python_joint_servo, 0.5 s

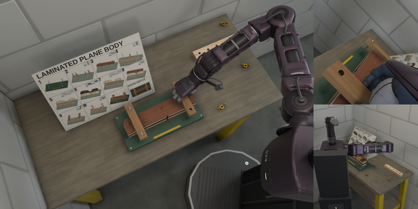R joints 70 85 -90 126 73 -39 6, 391 -250 128, -1 -1 -100, 78 63 -1, 25, tips 13 20 104, 17 58 105, 3 57 105, -11 56 103, -23 53 92. Torso joints 728. Base. Camera 442 186 1177, 5 -35 -94, -99 -16 1
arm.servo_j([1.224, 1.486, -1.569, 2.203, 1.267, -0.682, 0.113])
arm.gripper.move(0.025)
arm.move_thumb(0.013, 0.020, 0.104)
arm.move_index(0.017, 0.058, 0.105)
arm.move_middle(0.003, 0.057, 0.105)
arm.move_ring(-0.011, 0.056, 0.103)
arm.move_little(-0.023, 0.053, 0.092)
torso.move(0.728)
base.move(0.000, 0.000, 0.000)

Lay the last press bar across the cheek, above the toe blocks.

arm.servo_j([1.192, 1.470, -1.586, 2.187, 1.221, -0.645, 0.131])
arm.gripper.move(0.010)
arm.move_thumb(0.012, 0.045, 0.095)
arm.move_index(0.017, 0.044, 0.101)
arm.move_middle(0.004, 0.048, 0.102)
arm.move_ring(-0.010, 0.052, 0.101)
